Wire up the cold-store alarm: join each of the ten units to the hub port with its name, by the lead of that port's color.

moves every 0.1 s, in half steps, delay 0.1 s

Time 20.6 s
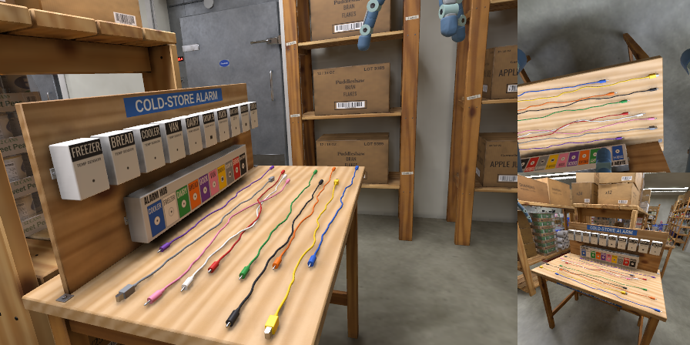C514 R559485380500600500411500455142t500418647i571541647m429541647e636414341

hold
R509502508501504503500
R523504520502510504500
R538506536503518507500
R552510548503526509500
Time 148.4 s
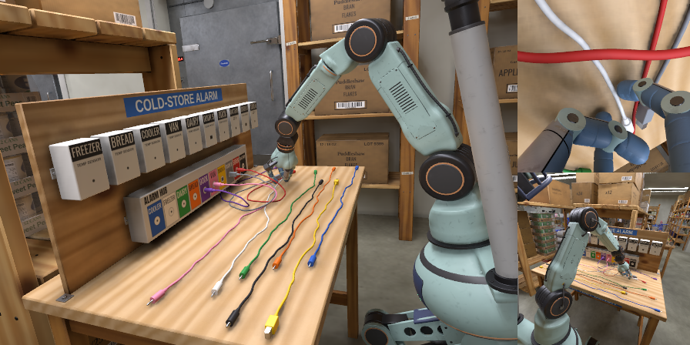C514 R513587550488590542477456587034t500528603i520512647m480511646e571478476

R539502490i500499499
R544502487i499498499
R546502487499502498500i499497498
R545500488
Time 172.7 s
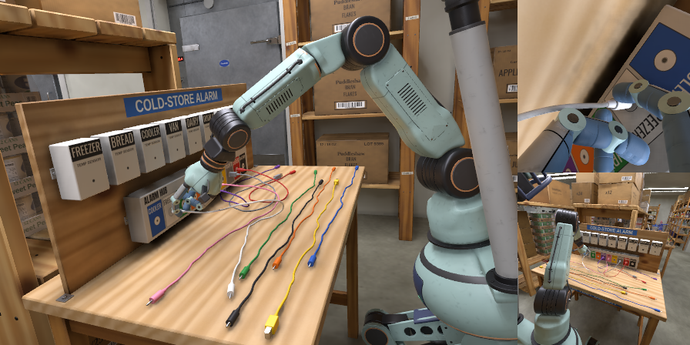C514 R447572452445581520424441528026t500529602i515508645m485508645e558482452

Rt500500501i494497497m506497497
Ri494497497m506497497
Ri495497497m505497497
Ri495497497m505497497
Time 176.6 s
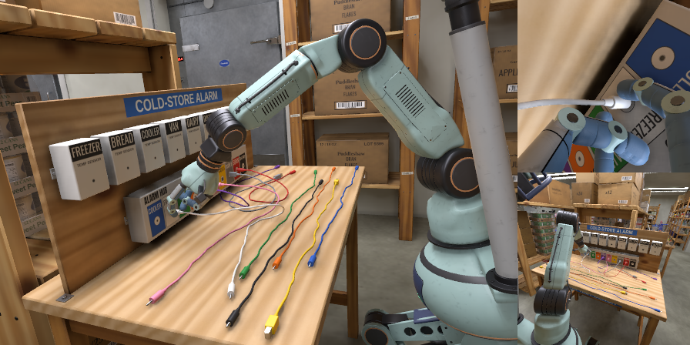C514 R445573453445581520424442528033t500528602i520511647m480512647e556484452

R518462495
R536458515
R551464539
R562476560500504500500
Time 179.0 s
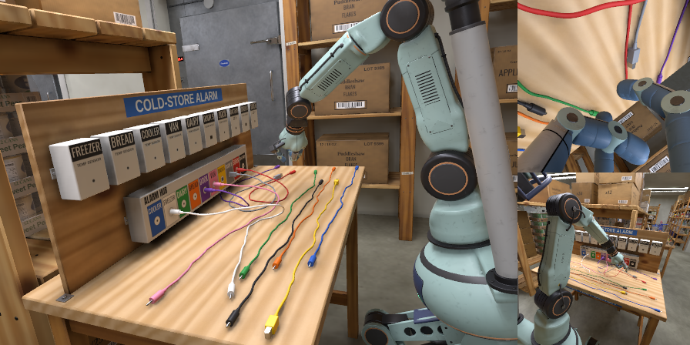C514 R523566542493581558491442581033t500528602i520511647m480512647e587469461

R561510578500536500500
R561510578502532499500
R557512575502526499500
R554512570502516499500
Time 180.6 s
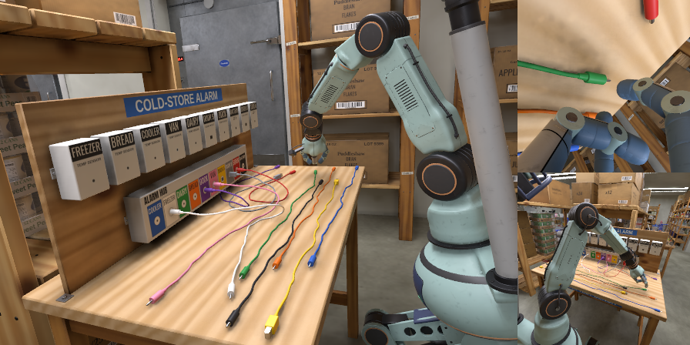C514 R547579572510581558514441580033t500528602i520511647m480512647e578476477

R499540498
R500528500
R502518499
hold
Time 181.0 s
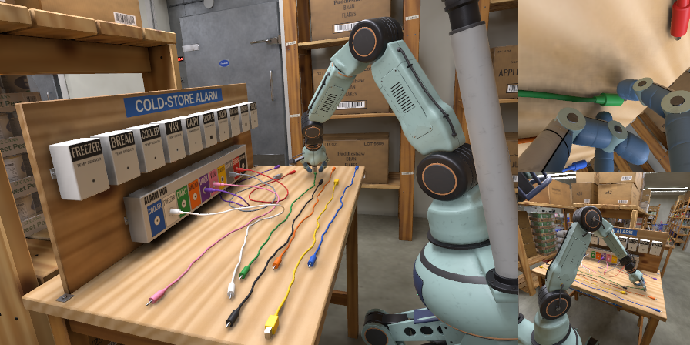C514 R547587572510581558514441580033t500528602i520511647m480512647e576478480

R500502500
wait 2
Ri492496500m509495500
Ri478488489m522487488
Ri477487487m523487487
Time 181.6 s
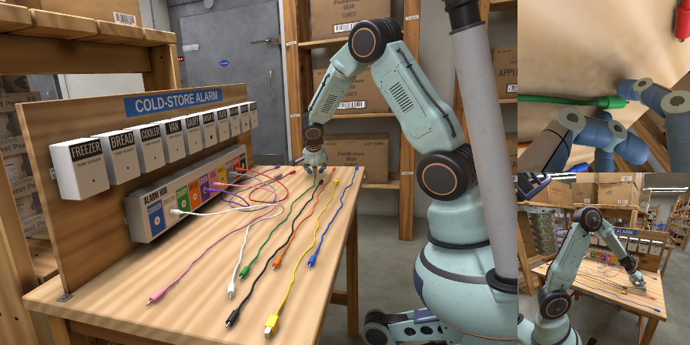C514 R547587572510581558514441580032t500528603i519511647m481511647e575478481

Ri477486484m522487484
Ri477489483m523490483
Ri475493483m524493483
hold
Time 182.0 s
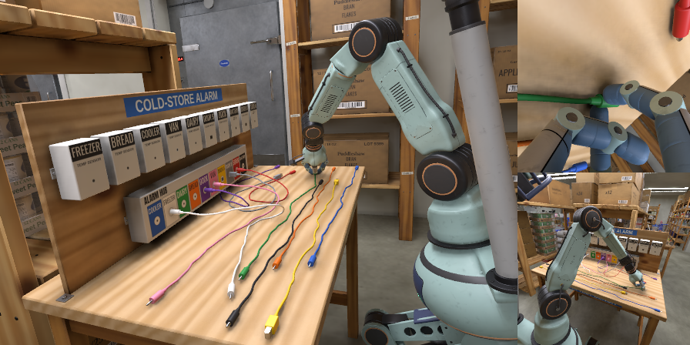C514 R547587572510581558514441580017t500528603i511501643m489500642e575478480

Ri476496484
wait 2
R488488500498496501500
R476472499498490501500
R462456493500480500500
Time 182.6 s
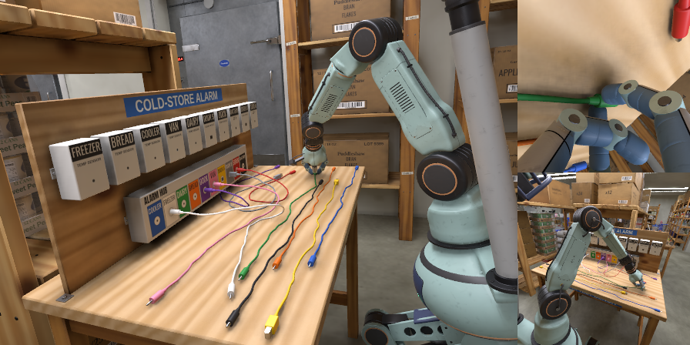C514 R546586572509581558513442580017t500528602i511500642m489499642e576478480

R454452484500472500500
R446450468500468500500
R441454455500466500500
R438460442500466500500
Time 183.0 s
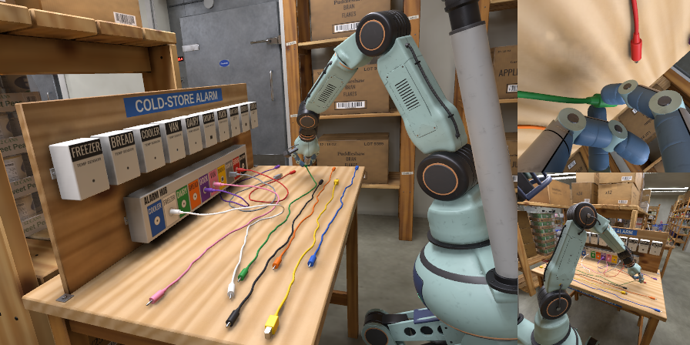C514 R536576568498581558497442581017t500528603i511500642m489499642e579475474

R437466433500468500500
R439472430500470500500
R440476427498470501500
R441480421498472501500
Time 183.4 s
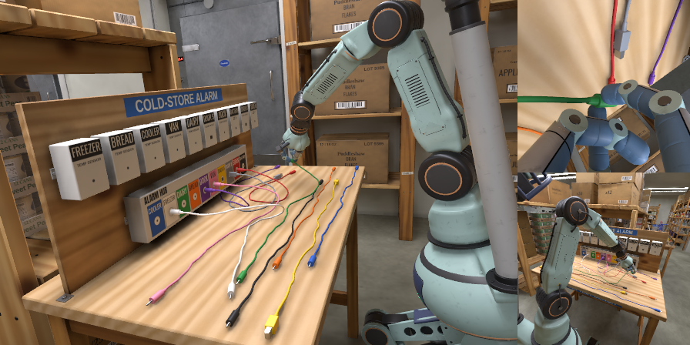C514 R522568554484581557478441578017t500528602i511500642m489499642e583471466

R444484422498474501500
R444486422500474500500
R444488419500474500500
R443490418498474501500
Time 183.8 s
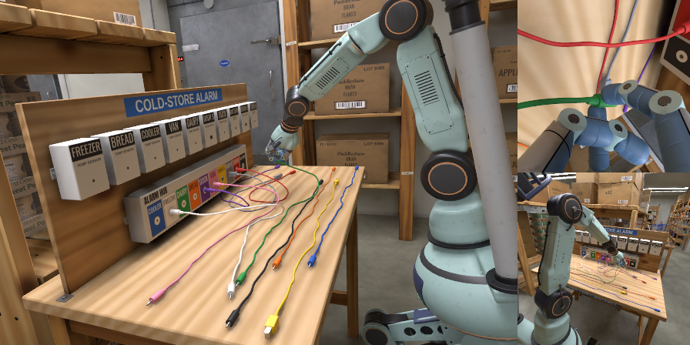C514 R509564537473581552462441572017t500528602i511500642m489499642e587469461

R443494418498474501500
R446496418498474501500
R447496420498474501500
R446496418498474501500
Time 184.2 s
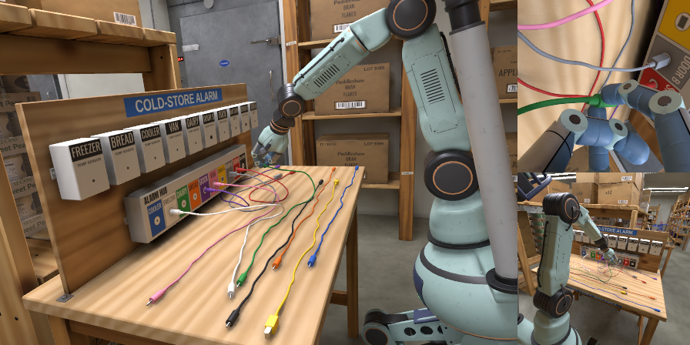C514 R496562518463581546449441563017t500528603i511500642m489499642e589469459

R445500416500474500500
R448502417500474500500
R448502417498472501500
R446504418498470501500
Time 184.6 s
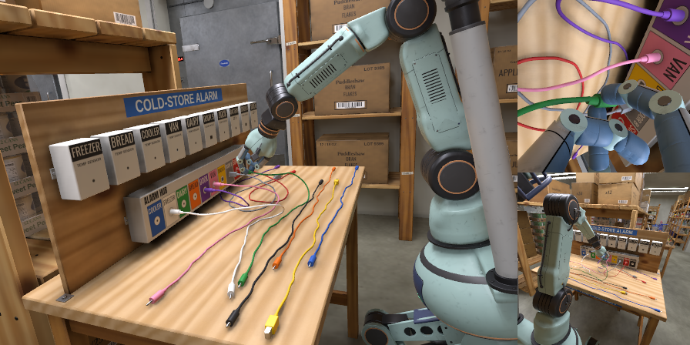C514 R484562500455581538438441552017t500528602i511500642m489499642e587469459

R445504421498468501500
R445508424498466501500
R447508427498468501500
R451510437500476500500
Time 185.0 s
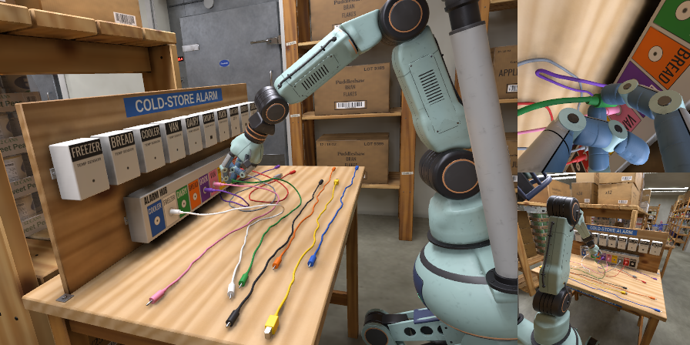C514 R472563482447581526428441536017t500528603i511500642m489499642e581471459

R453510447500486500500
R461512465
R469510481
R484506493
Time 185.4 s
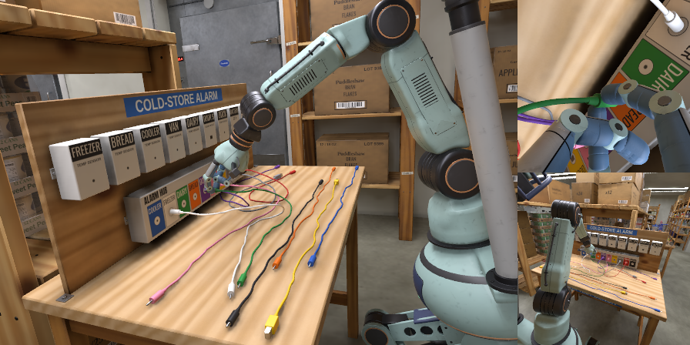C514 R462565471445581520424442527017t500528602i511500642m489499642e573474458

R493502497499500503500
hold
hold
R492508495500498500500
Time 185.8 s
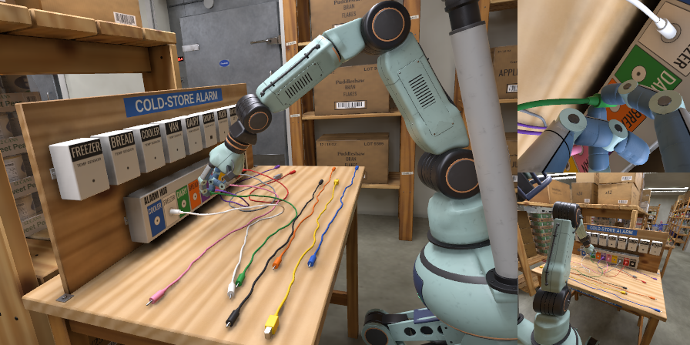C514 R460566470444581520424441528017t500528602i511500642m489499642e571475458

R482516490
R473522487500498500500
R469524484
R472520489501498502500
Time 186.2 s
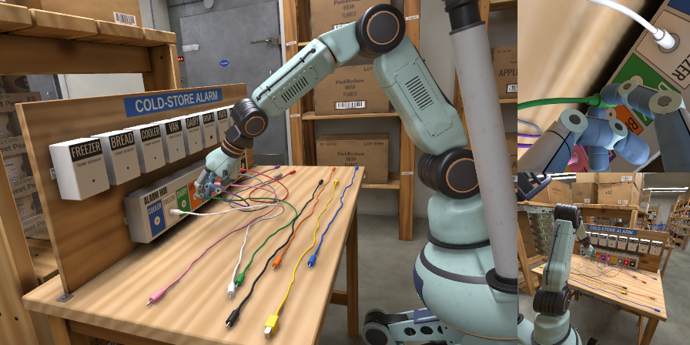C514 R456569468444581519424441527017t500528603i511500642m489499642e568477457

R475512494
R481506500
R485502502
R489500505
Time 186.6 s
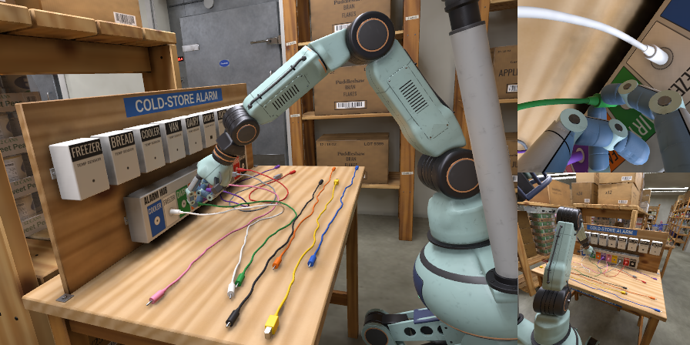C514 R451572466444580519424440526017t500528602i511500642m489499642e562480457

R489500505
R489498505
R490500504
hold
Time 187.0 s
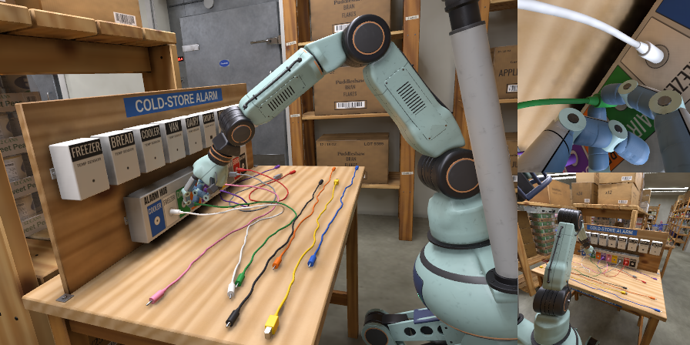C514 R448572467444580519424440526017t500528603i511500642m489498642e560481457

R498500501
hold
R498500501
hold
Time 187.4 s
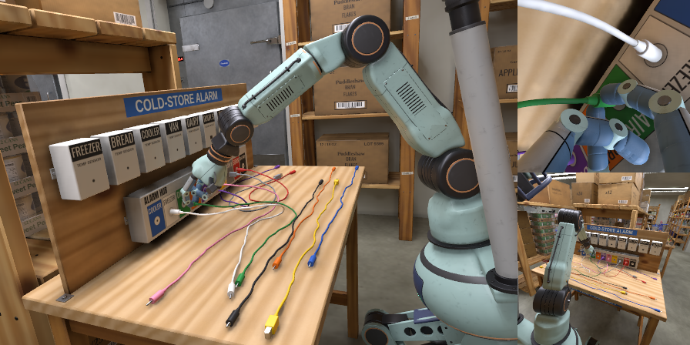C514 R448572467443580519424440526018t500528602i511499641m489497641e560481457

R495500503
R490500504
R487500506
R485502507
R489502505
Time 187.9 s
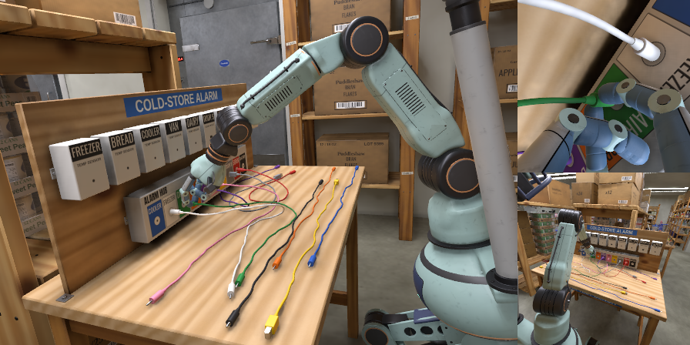C514 R447571468444580519424440526019t500528602i511497640m489495640e559482457

hold
R504500500
R510500496
R508500497
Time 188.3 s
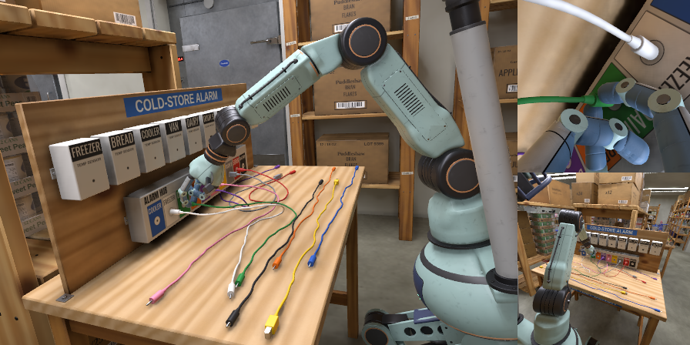C514 R446572468443580519424440526018t500528603i511497641m489495640e559482457

hold
hold
hold
Ri492501495m507501496
Ri511507498m489507498
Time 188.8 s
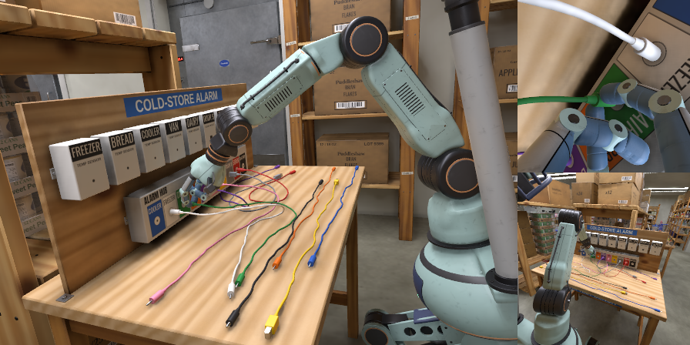C514 R447572468443580519424440526018t500528602i511499641m489496641e559482457

hold
Ri512506498m488506498
Ri511508503m489509503
Ri503506506m497507506
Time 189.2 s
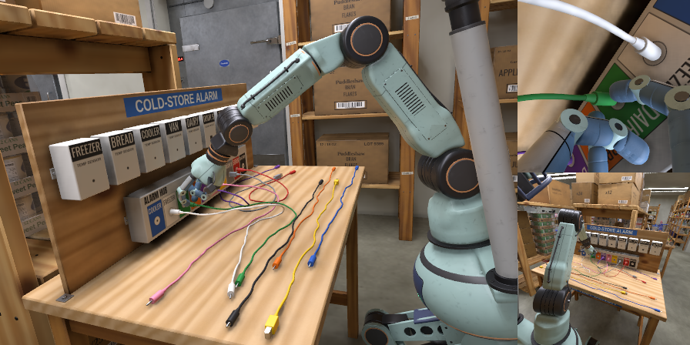C514 R447572468443580519424440526030t500528603i520505639m480502639e560481457

Ri498504506m502506506
Ri495502504m504503505
hold
Ri498500501m502501501
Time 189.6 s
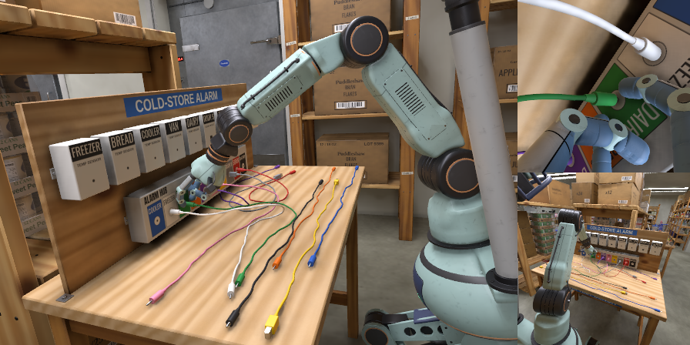C514 R447572468443580519424440526036t500528602i522511645m478510645e560481457

Ri499500501
hold
R503502498t500500499
R519508493499502498500
R533512489498504497500
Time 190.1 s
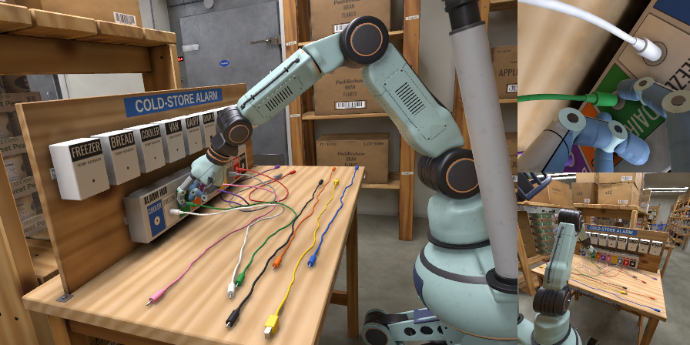C514 R447572468443580519424440526034t500528602i520511647m479511646e560481457

R525510491t500500501
R510504496
hold
hold
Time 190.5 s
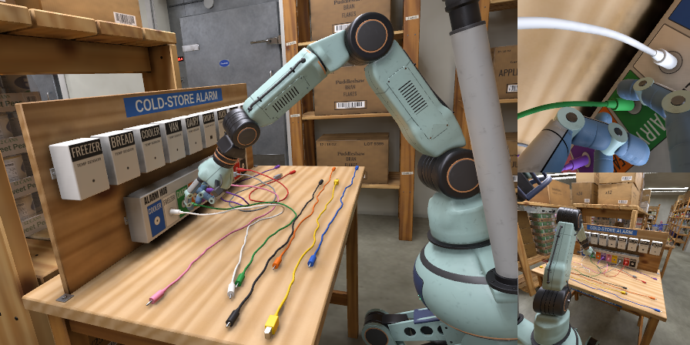C514 R452574466445581520424441528034t500528602i520511647m479511646e562480457

Rt500500499i497499500m503499500
Ri494497498m506497498
hold
Rt500500501i494497498m506497498
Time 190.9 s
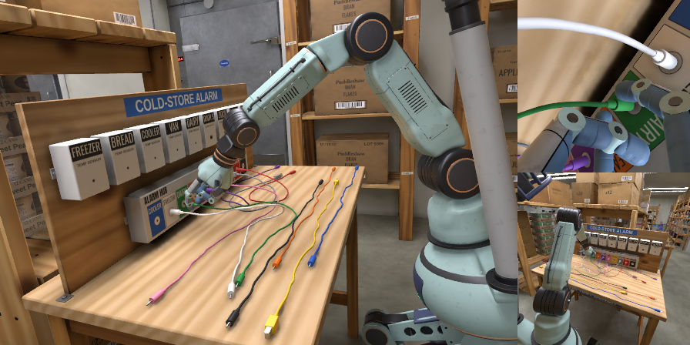C514 R452574466445581520424442528029t500528602i517510646m483510645e562480457

Rt500500501i494497497m506497497
Ri494497497m506497497
Ri495497497m505497497
Rt500500499i495497497m505497497
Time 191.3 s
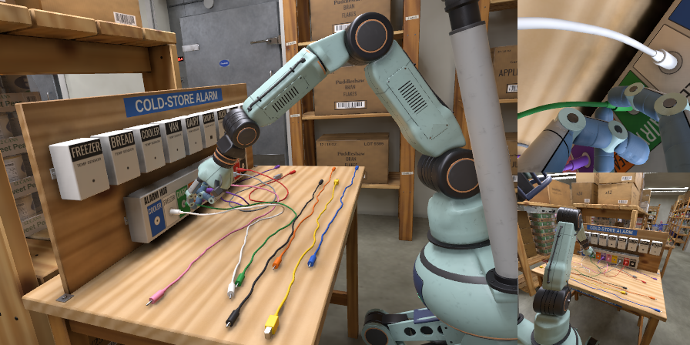C514 R452574466445581520424442528019t500528603i510506643m489506642e562480457

Ri495497497m505497497
Ri495497497m505497497
Rt500499500
hold
R500500500t500499499
R492496503
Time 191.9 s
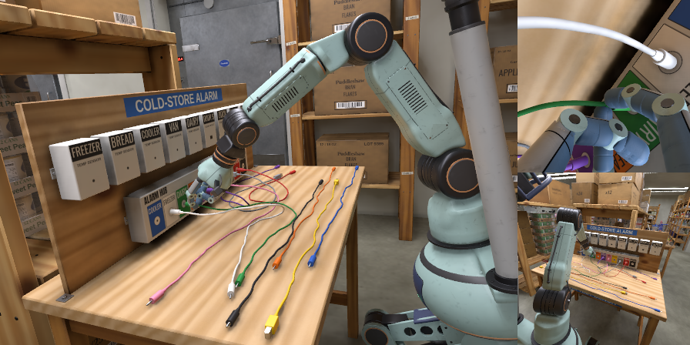C514 R452574466445581520424442528016t500528602i509504642m491505641e562480457

R481492507t500500498
R473492510t500500498i496501498m504500498
R468494513i497504500m503504500
R462496515i499507502m501508502
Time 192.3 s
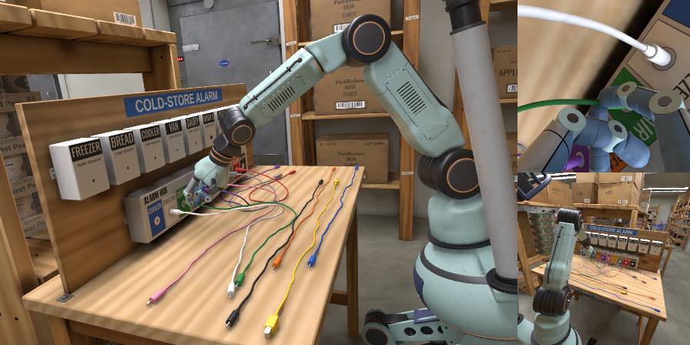C514 R449573467445581520423442528015t500527600i509498639m490498639e560481457

R459494514
R470498512
R479502508
R493504504t500499499
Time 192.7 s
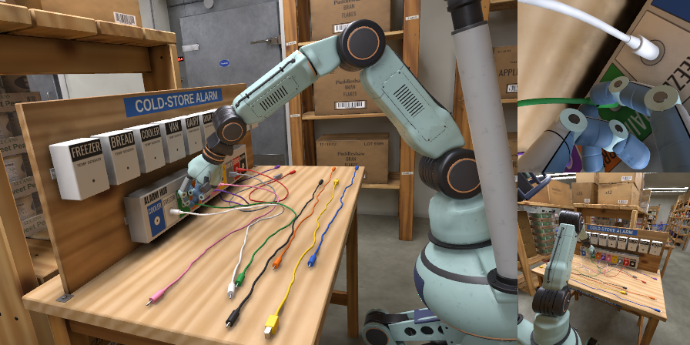C514 R446572468446582519423443528022t500527599i510490636m490489635e557483457

R506504498
R516504495i498508503m501508503
R520504494i498504500m502504501
R512502497t500501500i496499498m503499498
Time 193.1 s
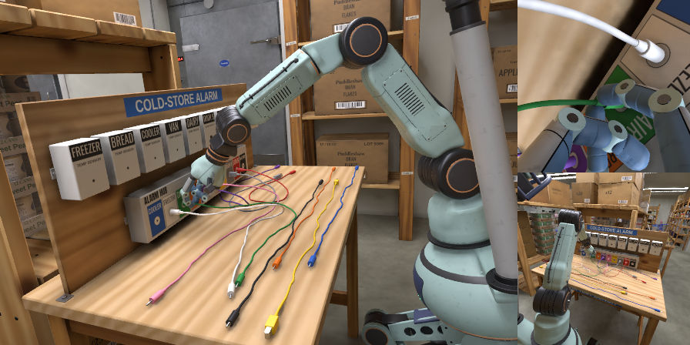C514 R448572467445581519423442528015t500526598i510498640m490498639e559482457

R506502498i499499499m501500500
Rt500501501i499500500m500501501
Rt500501502i499502501m500504502
Ri504502499m496502500
